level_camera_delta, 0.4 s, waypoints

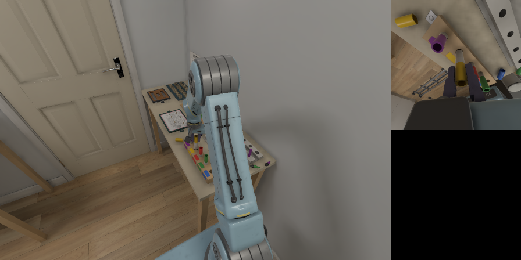R -5 576 582, 0 100 1, 100 0 -6, 17. Camera 663, 0 66 75, 100 0 0

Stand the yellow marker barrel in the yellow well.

R500512500500500500495
